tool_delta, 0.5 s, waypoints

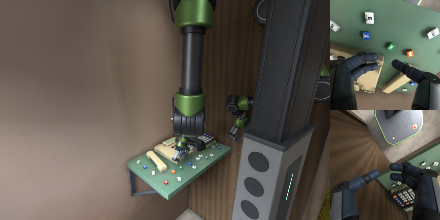R 425 464 893, 0 100 0, -97 0 -26, 18, tips 0 -18 130, 12 17 131, -12 17 130. L 80 547 825, -8 98 17, -62 8 -78, 26, tips 0 22 129, 12 -21 131, -12 -21 131. Base. Camera 1392, 0 30 95, 100 0 0

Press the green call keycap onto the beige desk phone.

R500500500500500500499t500500500i500500500m500500500 L512512523500503523499t500500500i500500500m500500500 B500500500
